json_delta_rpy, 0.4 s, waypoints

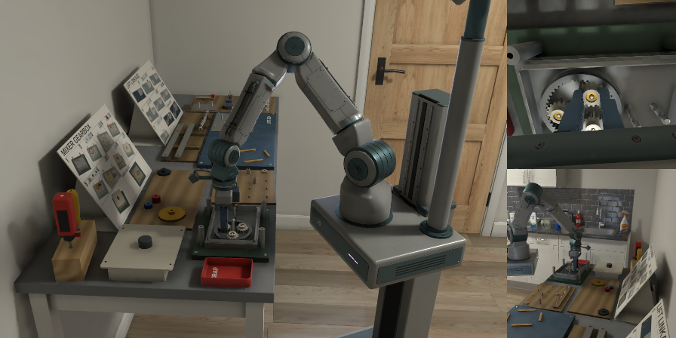R 442 -143 54, 1 -1 -100, -36 -93 0, 20. Base. Camera 823 1069 842, -33 -84 -44, -93 36 1

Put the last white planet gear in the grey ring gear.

{"arm": {"position": {"x": -0.1, "y": 0.2, "z": -0.4}, "grip": 0.27}}
